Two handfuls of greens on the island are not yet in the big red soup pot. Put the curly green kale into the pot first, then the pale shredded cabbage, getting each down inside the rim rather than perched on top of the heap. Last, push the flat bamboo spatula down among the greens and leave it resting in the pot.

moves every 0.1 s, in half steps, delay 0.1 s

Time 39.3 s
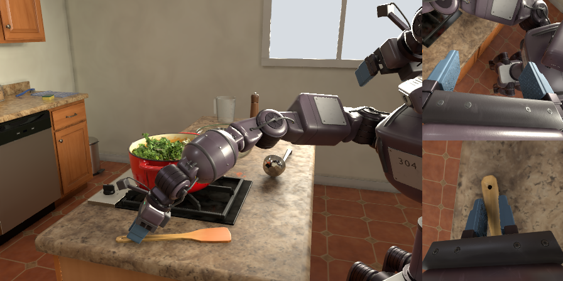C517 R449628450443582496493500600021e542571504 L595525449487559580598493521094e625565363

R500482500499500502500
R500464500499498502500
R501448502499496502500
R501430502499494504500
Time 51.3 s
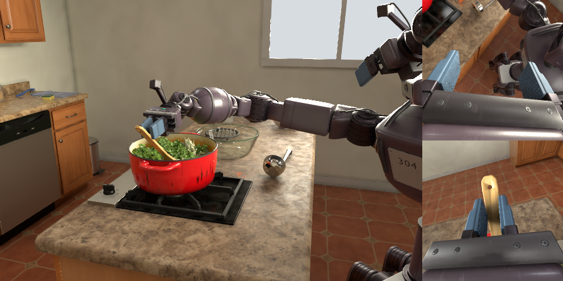C517 R457567478461522411408500540021e542569572 L595525449487559580598493521094e625565363

R501530502507500496500
R500528500508500498500e502492499
R500526500508500498500e499492498
R500524500508500498500
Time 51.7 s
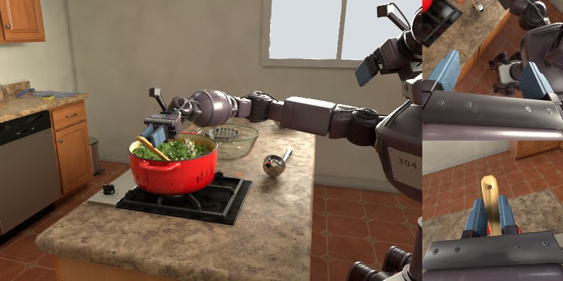C517 R457573478462528412408499540021e543568572 L595525449487559580598493521094e626565363

R499524498507500496500
R497518497505500497500
R499510496504500499500
R499508498
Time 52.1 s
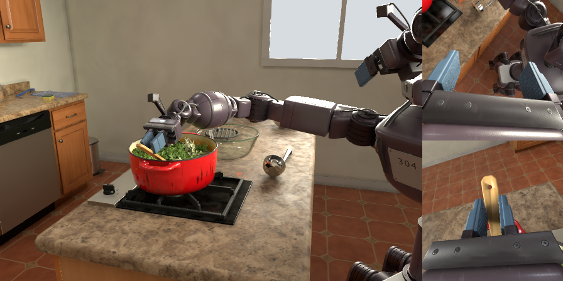C517 R457577478462533413408500540021e542568571 L595525449487559580598493521094e625565363

hold
hold
R500500500500500500500
hold
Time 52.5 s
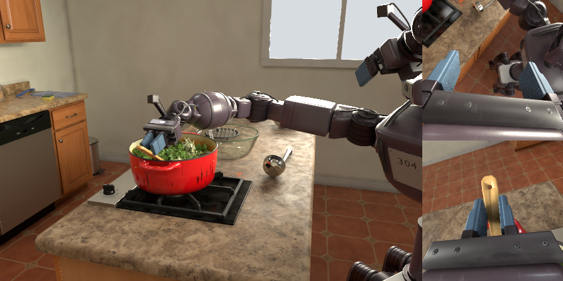C517 R456577478462533414408500540021e542568571 L595525449487559580598493521094e625565363

hold
hold
hold
hold
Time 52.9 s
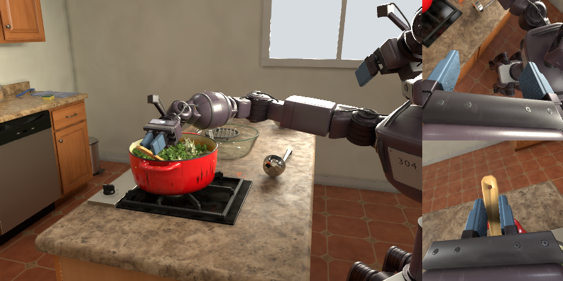C517 R456577478462533414408500540021e542568571 L595525449487559580598493521094e625565363

R500500500500500500539
hold
hold
hold
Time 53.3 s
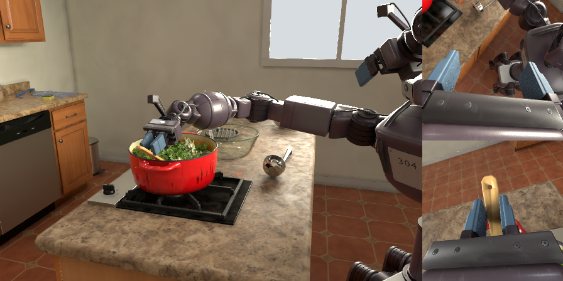C517 R456577478462533414408500540037e542568571 L595525449487559580598493521094e625565363

hold
hold
hold
hold
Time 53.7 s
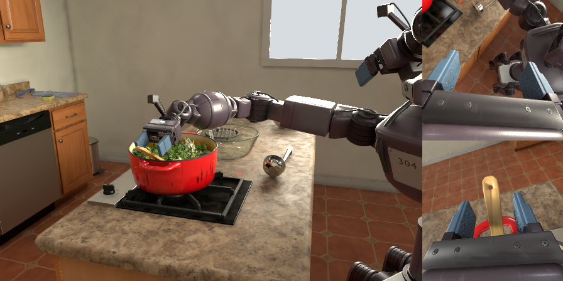C517 R456577478462533414408500540060e542568571 L595525449487559580598493521094e625565363

hold
R502494501
R503488505
R505476511
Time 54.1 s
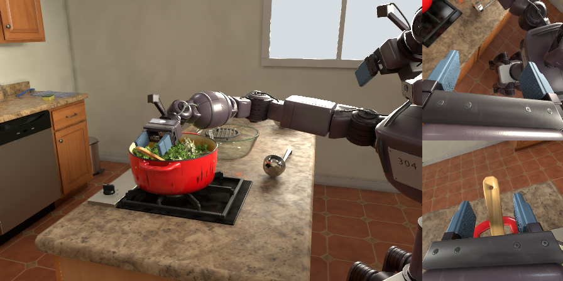C517 R457576479462533414408500540060e542568571 L595525449487559580598493521094e625565363

R506466517
R511454528501504498500
R516446539505508497500
R523442550511510493500
